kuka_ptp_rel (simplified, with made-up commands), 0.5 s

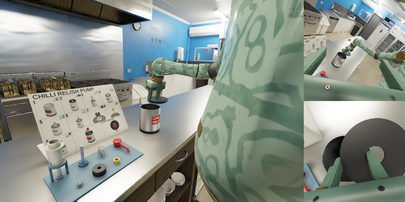R joints 3 53 0 96 76 -103 -110, 391 -522 190, 20 -15 -97, -56 -83 1, 48. L joints 57 43 -35 89 -67 82 -62, 478 139 557, -2 -100 -7, -94 -1 34, 110. Torso joints 583. Base. Camera 165 282 422, 27 -92 -28, -96 -29 3

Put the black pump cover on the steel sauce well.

R: PTP_REL {A1 4.56, A2 -3.20, A3 -3.66, A4 1.27, A5 0.82, A6 -0.24, A7 3.83}
R: GRIP(38.6)
